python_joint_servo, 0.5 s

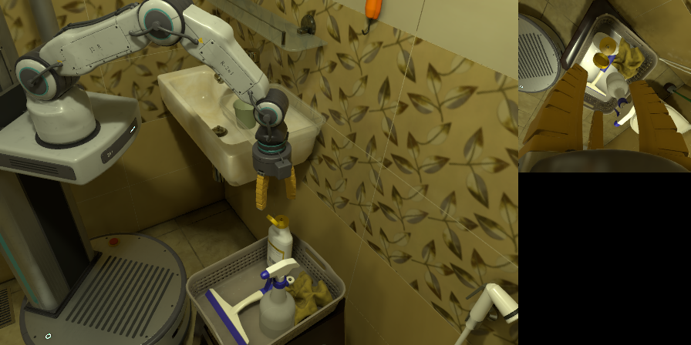R joints -1 58 79 41 82, 584 10 832, 5 0 -100, 99 15 5, 67. Torso joints 498. Camera 724 -719 1507, -18 76 -63, 97 25 2
arm.servo_j([-0.018, 1.013, 1.371, 0.708, 1.434])
arm.gripper.move(0.067)
torso.move(0.498)

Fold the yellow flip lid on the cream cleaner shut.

arm.servo_j([-0.044, 1.163, 1.260, 0.650, 1.725])
arm.gripper.move(0.066)
